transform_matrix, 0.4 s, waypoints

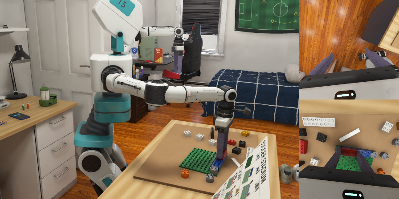R 512 -443 60, 0 0 -100, -55 -83 0, 62. L 478 402 267, 0 0 -100, 0 -100 0, 128. Base. Camera 87 -1510 610, 10 96 -28, 99 -10 1
right matrix: 0.834 -0.552 -0.001 0.512 -0.552 -0.834 0.002 -0.443 -0.001 -0.001 -1.000 0.060; gripper: 0.062
left matrix: 1.000 0.001 0.001 0.478 0.001 -1.000 0.000 0.402 0.001 0.000 -1.000 0.267; gripper: 0.128
base: 0.000 0.000 0.000

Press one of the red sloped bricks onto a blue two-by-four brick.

right matrix: 0.835 -0.551 0.000 0.512 -0.551 -0.835 0.002 -0.443 -0.001 -0.001 -1.000 0.052; gripper: 0.052
